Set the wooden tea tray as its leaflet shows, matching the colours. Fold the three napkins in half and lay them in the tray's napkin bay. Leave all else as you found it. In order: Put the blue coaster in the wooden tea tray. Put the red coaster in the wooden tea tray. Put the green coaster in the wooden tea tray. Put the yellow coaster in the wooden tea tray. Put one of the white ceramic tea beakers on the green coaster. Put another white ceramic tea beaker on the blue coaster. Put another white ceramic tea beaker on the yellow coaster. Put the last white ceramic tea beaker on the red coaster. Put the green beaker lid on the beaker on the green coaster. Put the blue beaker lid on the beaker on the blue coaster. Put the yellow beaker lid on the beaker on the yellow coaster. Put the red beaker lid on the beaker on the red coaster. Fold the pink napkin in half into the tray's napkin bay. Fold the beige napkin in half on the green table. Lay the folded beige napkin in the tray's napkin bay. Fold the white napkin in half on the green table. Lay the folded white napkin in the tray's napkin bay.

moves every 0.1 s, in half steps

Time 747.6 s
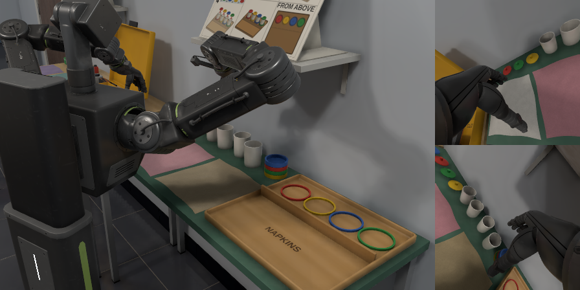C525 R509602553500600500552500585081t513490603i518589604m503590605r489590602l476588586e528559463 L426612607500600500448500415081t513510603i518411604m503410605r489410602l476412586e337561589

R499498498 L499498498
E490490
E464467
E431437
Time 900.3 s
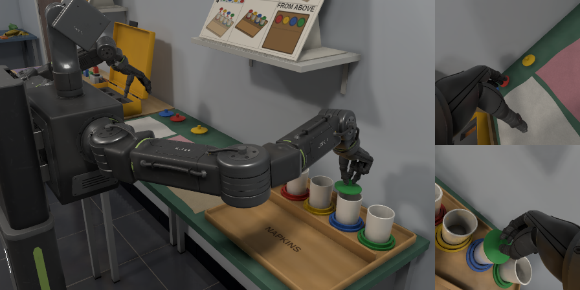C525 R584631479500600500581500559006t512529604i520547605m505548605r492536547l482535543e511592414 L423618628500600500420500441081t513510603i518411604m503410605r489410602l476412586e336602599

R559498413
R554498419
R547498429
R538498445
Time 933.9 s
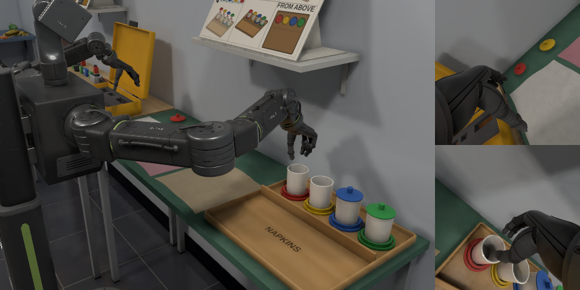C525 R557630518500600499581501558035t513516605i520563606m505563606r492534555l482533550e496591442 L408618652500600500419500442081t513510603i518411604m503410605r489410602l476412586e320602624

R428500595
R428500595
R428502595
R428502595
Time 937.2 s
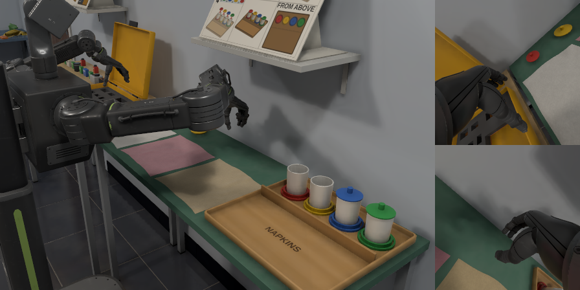C525 R514631576499600500581501559035t513516605i520563606m505563606r492534555l482533550e492586485 L395618667500600500419500441081t513510603i518411604m503410605r489410602l476412586e308602639

hold
hold
hold
hold
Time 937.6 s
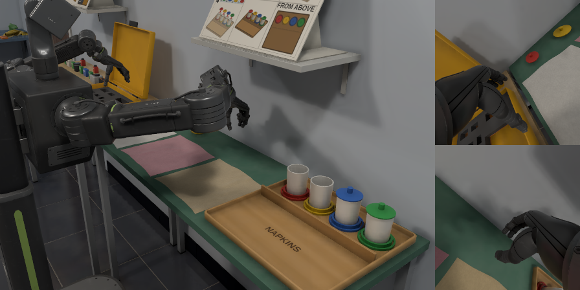C525 R514631576499600500580501559035t513516605i520563606m505563606r492534555l482533550e492586486 L395619667500600500419500441081t513510603i518411604m503410605r489410602l476412586e308602638

hold
R496502505
R490502517500498500500
R479506537500496500500
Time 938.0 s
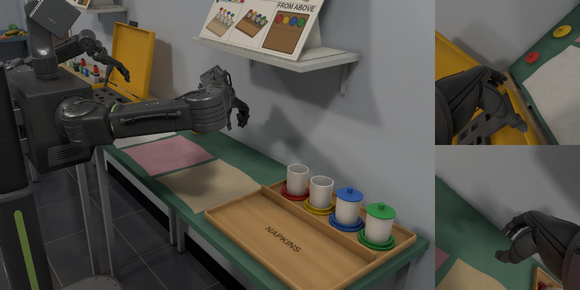C525 R514631576499600500580501560035t513516605i520563606m505563606r492534555l482533550e492586487 L395618667500600500419500441081t513510603i518411604m503410605r489410602l476412586e308602638

R473508551500492500500
R463512569500490500500
R456516583501488498500
R449518593501488498500e493504593
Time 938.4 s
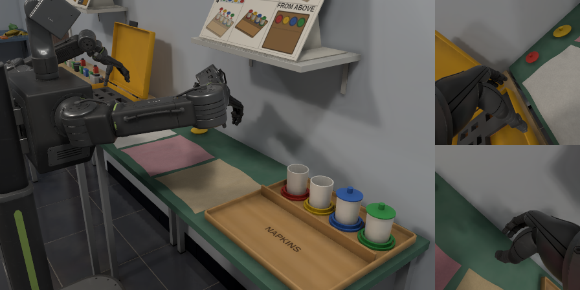C525 R509633587499600499577501563035t513516605i520563606m505563606r492534555l482533550e492587496 L395618667500600500419500441081t513510603i518411604m503410605r489410602l476412586e308602638

R446520601503488499500e488502595
R444520604502488501500
R444520604502486501500
R444518604501486498500
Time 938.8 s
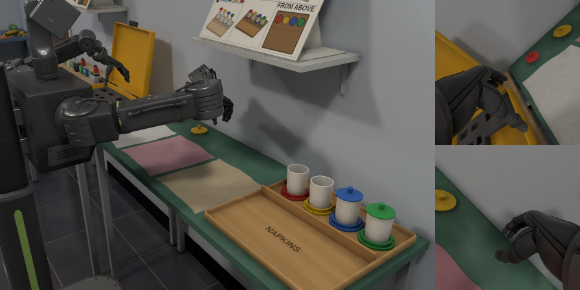C525 R500637604499600499573501569035t513516605i520563606m505563606r492534555l482533550e490587512 L395618667500600500419500441081t513510603i518411604m503410605r489410602l476412586e308602638

R444518604503486499500
R444518604503486499500
R443520604503488499500e452516601
R446520596503488499500
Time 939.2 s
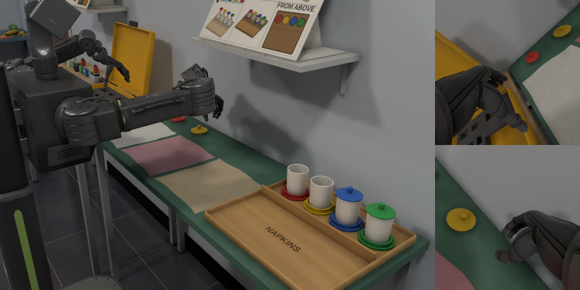C525 R493639619499600499568501573035t513516605i520563606m505563606r492534555l482533550e484590528 L395618667500600500419500441081t513510603i518411604m503410605r489410602l476412586e308602638

R452520588503488499500
R459522572
R465524559501494498500
R471530546
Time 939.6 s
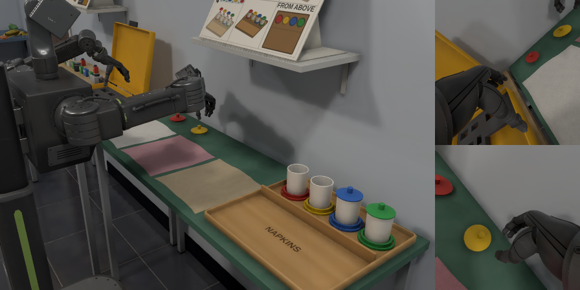C525 R485643634500600500563501577035t513516605i520563606m505563606r492534555l482533550e476593540 L395619667500600500419500441081t513510603i518411604m503410605r489410602l476412586e308602638

R474534539
R478532530e470534533 Le504498502
R481528522e475530526
Re485526513
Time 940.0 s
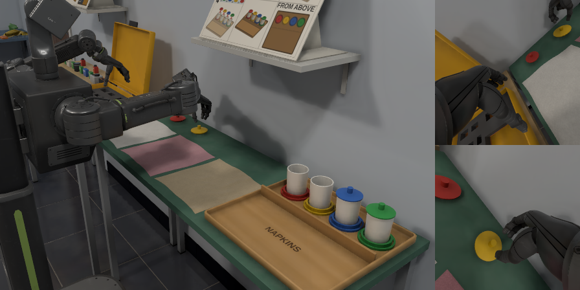C525 R481649640500600499563500578035t513516605i520563606m505563606r492534555l482533550e471598546 L395619667500600500419500441081t513510603i518411604m503410605r489410602l476412586e308602638

R494508504
hold
hold
hold
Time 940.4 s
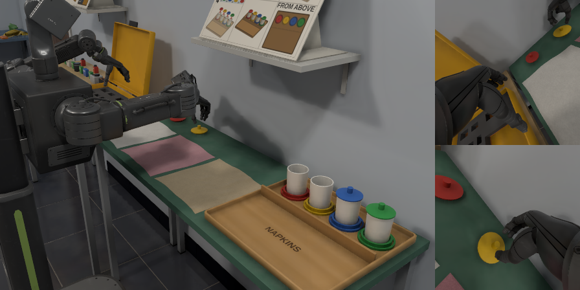C525 R480650641500600500563500578035t513516605i520563606m505563606r492534555l482533550e471600546 L395618667500600500419500441081t513510603i518411604m503410605r489410602l476412586e308602638

R498506499
R496514498502500501500
R496522498e496526505
R496526498e495532502
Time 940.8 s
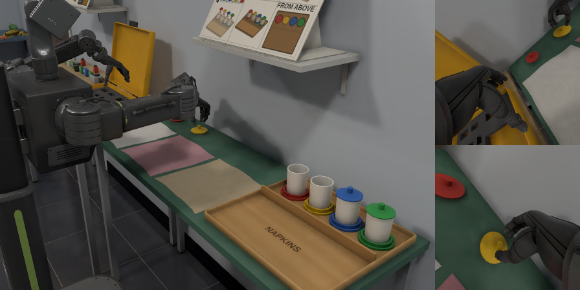C525 R480652641500600500563500578035t513516605i520563606m505563606r492534555l482533550e470601546 L395618667500600500419500441081t513510603i518411604m503410605r489410602l476412586e308602638

R498526499
R498526499
hold
R499510497
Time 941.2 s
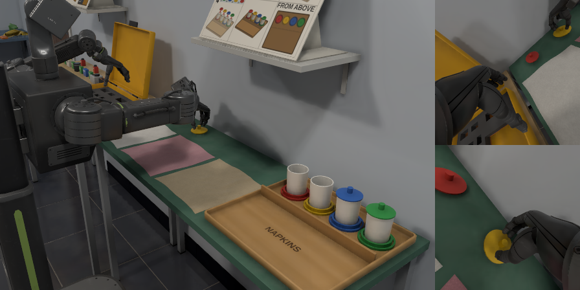C525 R480656641500600500563500578035t513516605i520563606m505563606r492534555l482533550e470605547 L395618667500600500419500441081t513510603i518411604m503410605r489410602l476412586e308602638

hold
hold
hold
Rt500503500i499495500m500496500
Rt500505500i499492500m500494500
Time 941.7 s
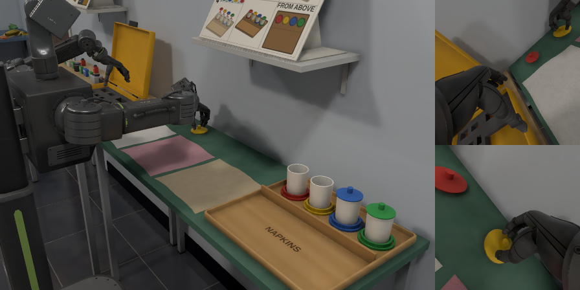C525 R480657641500600500563500578032t513517605i520561606m505562606r492534555l482533550e470605547 L395618667500600500419500441081t513510603i518411604m503410605r489410602l476412586e308602638

Rt500505500
Rt500505500i500492500m500494500
Rt500505500i500492500m500494500
Rt500505500i500492500m500494500
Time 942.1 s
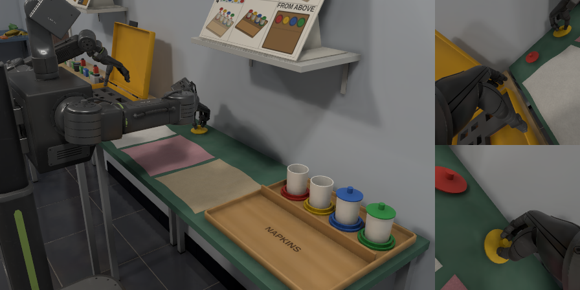C525 R480657641500600500563500578017t513523605i520551606m505554606r492534555l482533550e470605547 L395618667500600500419500441081t513510603i518411604m503410605r489410602l476412586e308602638

Rt500505500i500492499m500494500
Rt500505500i500492499m500494500
Rt500505500m500494499
Rt500501499i500499499m500494499
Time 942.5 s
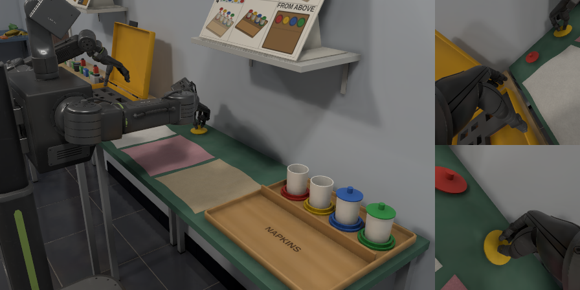C525 R480657641500600500563500578008t513526605i520544606m505549606r492534555l482533550e470605547 L395618667500600500419500441081t513510603i518411604m503410605r489410602l476412586e308602638

Rt500504499i499497499m500498499
R499498497t501509497i499496498m500497498r500500499l501500499
Rt501512497i499495499m500497498r500500497l501500498
Rm500496498
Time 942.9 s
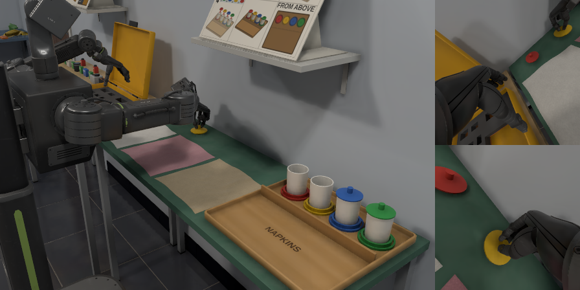C525 R480657641500600500563500578006t513527604i520543606m505548606r492534554l482533548e470605547 L395618667500600500419500441081t513510603i518411604m503410605r489410602l476412586e308602638

Rm500495498l501500498
Rt500509498r500500498l501500498
Rr500500498
hold
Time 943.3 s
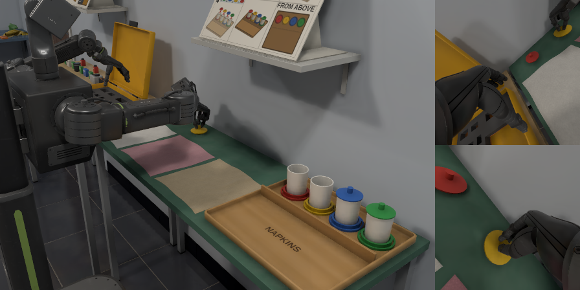C525 R480657641500600500563500578006t513527605i520543606m506549606r492534552l483533546e470605547 L395618667500600500419500441081t513510603i518411604m503410605r489410602l476412586e308602638

Rt501509497r500500498l500500498
R499496497
R499490497
R499480497r500501498l500501499
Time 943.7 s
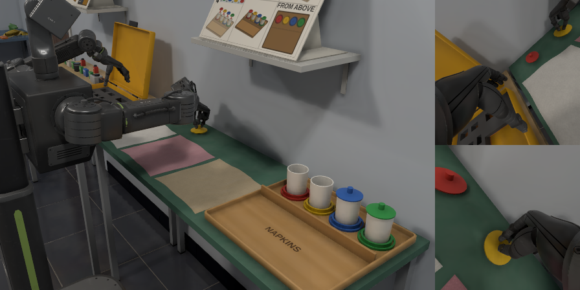C525 R480656641500600500563500578006t513528605i520543606m506549606r492534550l483533545e470605547 L395618667500600500419500441081t513510603i518411604m503410605r489410602l476412586e308602638

R500472496
R500466496t501510497i498495498m499494497l500501499
R501466494r500501499
R502466490l500501499
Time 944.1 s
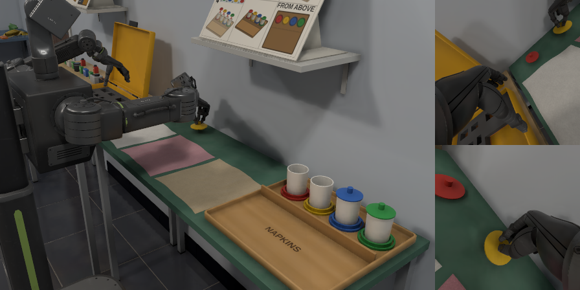C525 R480652641500600500563500578005t513528604i520543606m505548605r492535548l482534544e470603546 L395618667500600500419500441081t513510603i518411604m503410605r489410602l476412586e308602638

R507468485500502500500t501511497
R510470478r499501499
R520472461500506500500
R527474444500506500500
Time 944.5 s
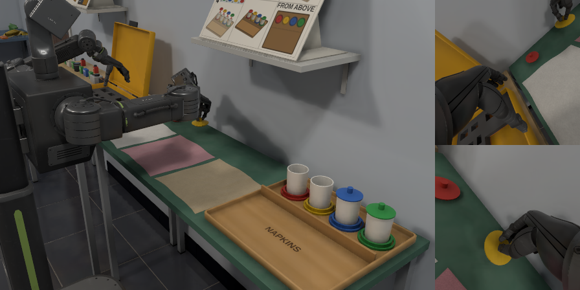C525 R482647637500600501564499577005t513528605i520543606m505548605r491536547l482535543e473601544 L395619667500600500419500441081t513510603i518411604m503410605r489410602l476412586e308602638

R537474427500510500500t501512496i499494498m500493497e549482441
R543474414500510500500e553478430
R545474409499510502500
R545474404497512501500
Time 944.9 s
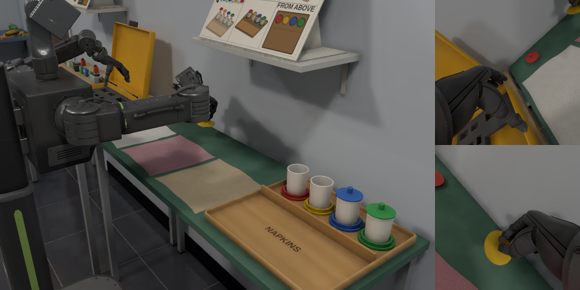C525 R488643625500600501568499573005t513528604i520542606m505548606r491536547l482535543e482598533 L395619667500600500419500441081t513510603i518411604m503410605r489410602l476412586e308602638

R545472404497512501500e541470418
R547474405497512501500e536462415
R547474405500510500500e532464420
R547474405500510500500e527464416
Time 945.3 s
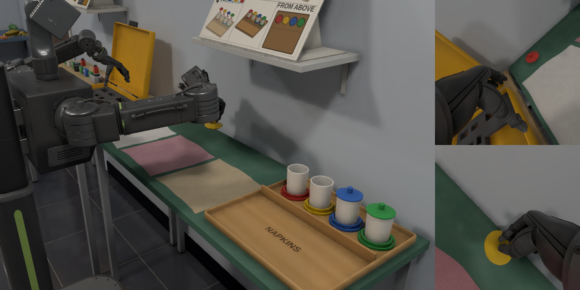C525 R496639610500600501573499569005t513528604i520542606m505548606r491536547l482535543e488593519 L395619667500600500419500441081t513510603i518411604m503410605r489410602l476412586e308602638

R547474405499512502500e521460413
R547474405497512501500e516464420
R547474405497512501500
R547474405499512502500
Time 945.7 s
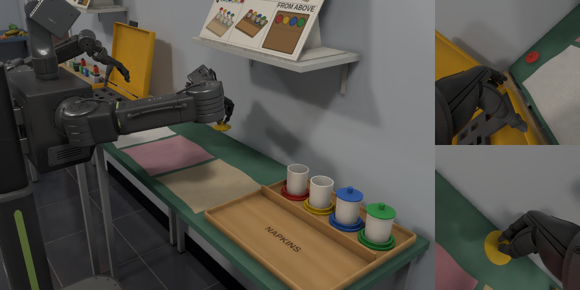C525 R503635595500600500577499564005t513528604i520542606m505548606r491536547l482535543e491588505 L395618667500600500419500441081t513510603i518411604m503410605r489410602l476412586e308602638

R547474405499512502500
R549476406500510500500
R551480407498508499500
R554484408e497500418
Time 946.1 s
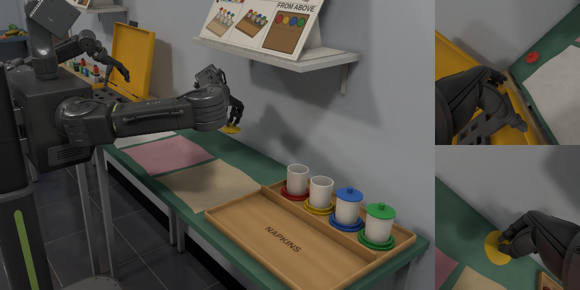C525 R511631581500600500580500560005t513528604i520542606m505548606r491536547l482535543e492587491 L395618667500600500419500441081t513510603i518411604m503410605r489410602l476412586e308602638

R558490410e494500421
R560496411500502500500e492502426
R560498411
R562498412
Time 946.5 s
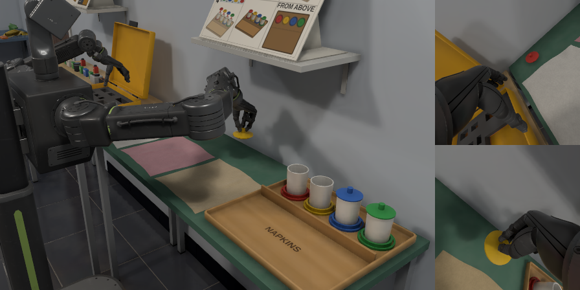C525 R521631567500600500581500559005t513528604i520542606m505548606r491536547l482535543e491587479 L395618667500600500419500441081t513510603i518411604m503410605r489410602l476412586e308602638

R562498412
R562498412
R562500412
R562500412
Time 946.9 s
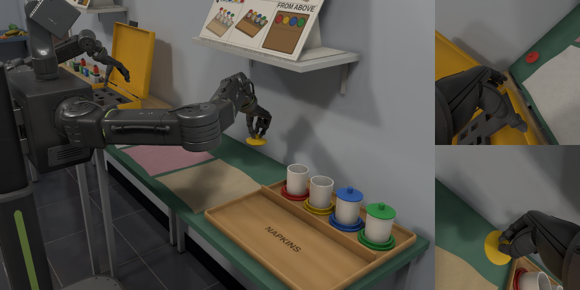C525 R531630553500600500581500559005t513528604i520542606m505548606r491536547l482535543e489590468 L395618667500600500419500441081t513510603i518411604m503410605r489410602l476412586e308602638

R562500412
R562498412
R561498413
R561498413
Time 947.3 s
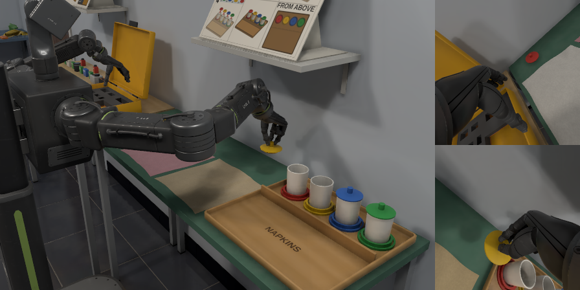C525 R541630539500600500581500559005t513528604i520542606m505548606r491536547l482535543e486592460 L395618667500600500419500441081t513510603i518411604m503410605r489410602l476412586e308602638

R561498413
R562500412
R562500412
R562498412
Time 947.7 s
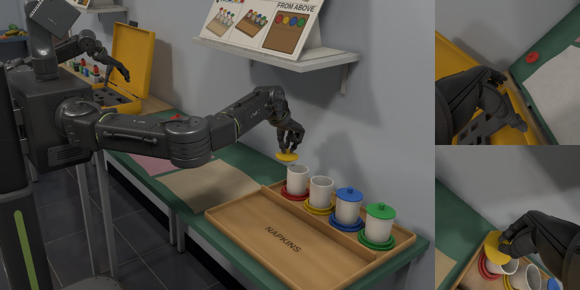C525 R550631527500600500581500559005t513528604i520542606m505548606r491536547l482535543e484593455 L395618667500600500419500441081t513510603i518411604m503410605r489410602l476412586e308602638

R559498413
R559498413e498500495
R559498413e497496497
R560498415
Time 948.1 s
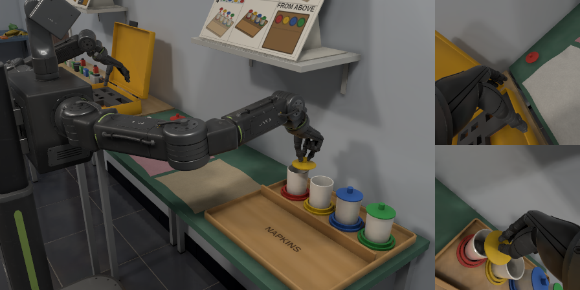C525 R560631513500600501581500559005t513528604i520542606m505548606r491536547l482535543e483594454 L395618667500600500419500441081t513510603i518411604m503410605r489410602l476412586e308602638

R555498422
R546500431
R535498446
R526498461
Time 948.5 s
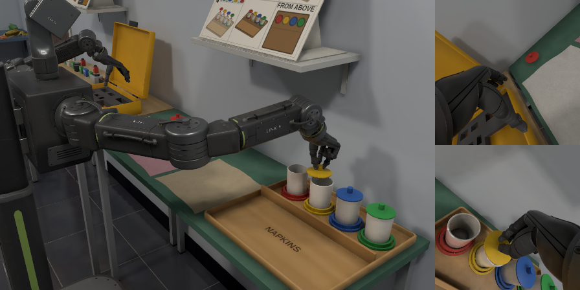C525 R568631502500600501581500559005t513528604i520542606m505548606r491536547l482535543e483594455 L395618667500600500419500441081t513510603i518411604m503410605r489410602l476412586e308602638

R515498476
hold
hold
hold
hold
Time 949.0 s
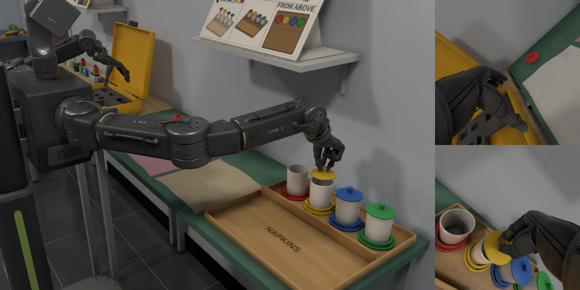C525 R570631499500600500581500559005t513528604i520542606m505548606r491536547l482535543e484594456 L395618667500600500419500441081t513510603i518411604m503410605r489410602l476412586e308602638

hold
hold
hold
R497496501
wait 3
R497504501
R497510503
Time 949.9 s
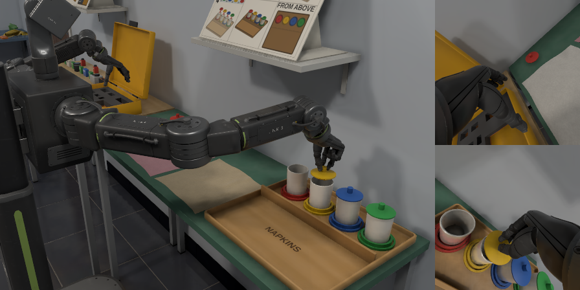C525 R570631499500600500581500559005t513528604i520542606m505548606r491536547l482535543e484594456 L395618667500600500419500441081t513510603i518411604m503410605r489410602l476412586e308602638

R497514503
R497514503t500511496m500492496
R497512501
R497512501
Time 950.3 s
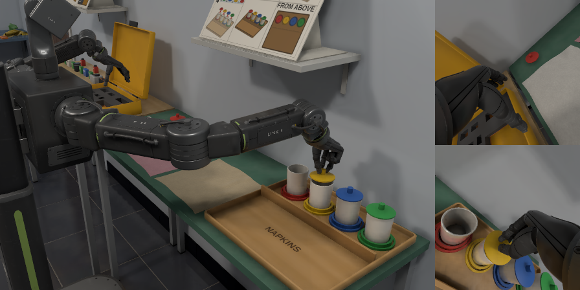C525 R570633500500600500581500559005t513528604i520542606m505548605r491536547l482535543e484595456 L395618667500600500419500441081t513510603i518411604m503410605r489410602l476412586e308602638

R497510501
R498510499
R498510499
R498510499
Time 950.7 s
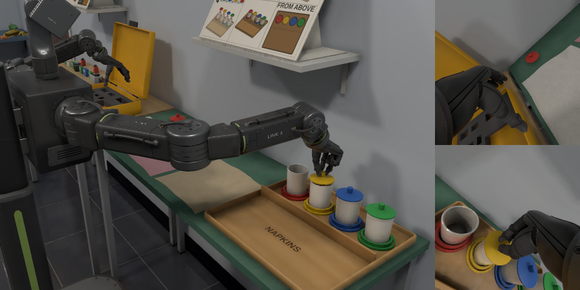C525 R570635500500600500581500559005t512528604i520542605m505548605r491536547l482535543e484595456 L395618667500600500419500441081t513510603i518411604m503410605r489410602l476412586e308602638

hold
hold
hold
hold
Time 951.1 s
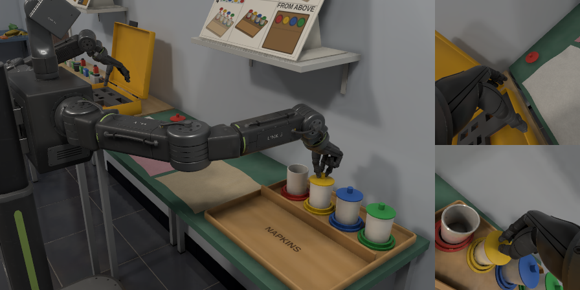C525 R570636500500600500581500559005t512528604i520542605m505548605r491536547l482535543e484595456 L395618667500600500419500441081t513510603i518411604m503410605r489410602l476412586e308602638

Rt500506498i499498499m500496498
Rt500501500i500499500m500499500
Rt500499500i500501500m500501500
Rt500499500i500502500m500502500
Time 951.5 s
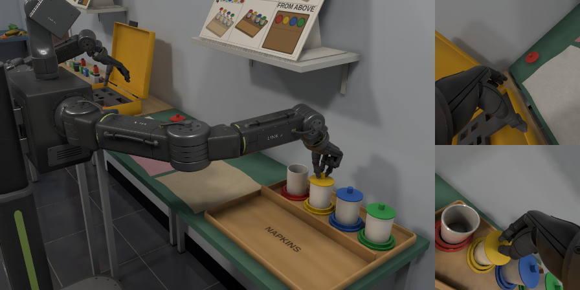C525 R570636500500600500581500559008t512526605i520542606m506549606r491536547l482535543e484595456 L395618667500600500419500441081t513510603i518411604m503410605r489410602l476412586e308602638

Rt500498499i500503500m500502499
Rt500498500i500503501m500503500
Rt500492500i500513500m500508500r500500501l500500502
Rt501487500i501518499m500513500r500498505l500499503
